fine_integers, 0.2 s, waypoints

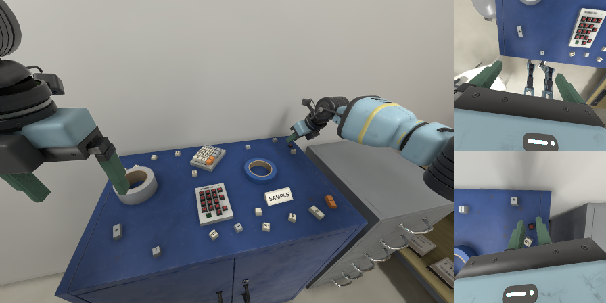R 750 -342 43, 49 19 -85, 36 -93 0, 23. L 385 196 231, 0 0 -100, 0 -100 0, 110. Base. Camera 195 -9 435, 78 -8 -62, -11 -99 0
74978,-34244,4341,-28812,-5411,-8139,2339,38519,19624,23089,31410,3,-7,11000,0,0,0

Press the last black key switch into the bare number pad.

74997,-34091,2755,-28820,-5434,-8134,2339,38520,19620,23085,31411,2,-8,11000,-3,0,0
